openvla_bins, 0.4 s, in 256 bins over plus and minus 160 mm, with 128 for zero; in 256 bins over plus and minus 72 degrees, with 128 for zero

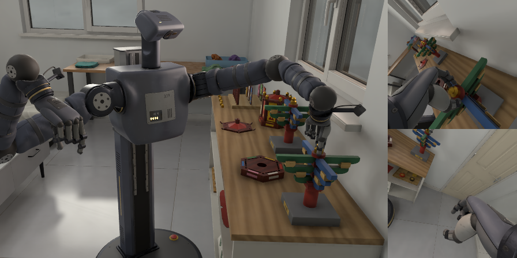R -320 46 887, -3 94 34, 94 14 -31, 29, tips 15 16 125, 15 77 126, 7 43 74, -10 40 66, -22 39 59. L 414 64 1131, -3 94 35, -37 32 -87, 38, tips 15 -21 125, 24 -73 126, 7 -73 126, -10 -40 66, -22 -40 59. Base. Camera 694, 3 -94 -35

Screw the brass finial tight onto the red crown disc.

128 128 128 128 128 128 77 128 128 128 128 128 128 128 128 128 128 128 128 128 128 128 128 128 127 128 127 128 86 128 125 128 128 131 128 128 130 128 128 128 128 128 128 128 128 128 128
